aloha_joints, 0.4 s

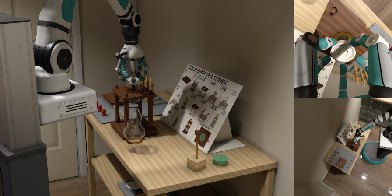R joints -21 18 115 -1 43 -35, 511 171 249, 5 1 -100, 55 84 3, 61, tips 0 -39 145, 36 -12 145, 23 31 145, -22 31 145, -36 -12 145. Torso joints 682. Base. Camera -487 -1212 715, 58 75 -31, 79 -61 0
[-0.364, 0.320, 2.013, -0.012, 0.758, -0.619, 0.39, 0.000, -0.039, 0.145, 0.036, -0.012, 0.145, 0.023, 0.031, 0.145, -0.022, 0.031, 0.145, -0.036, -0.012, 0.145, 0.682, 0.000, 0.000, 0.000]

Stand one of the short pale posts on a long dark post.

[-0.296, 0.270, 1.890, -0.007, 0.940, -0.734, 0.41, 0.000, -0.041, 0.146, 0.038, -0.013, 0.146, 0.024, 0.033, 0.146, -0.024, 0.033, 0.147, -0.038, -0.013, 0.146, 0.682, 0.000, 0.000, 0.000]
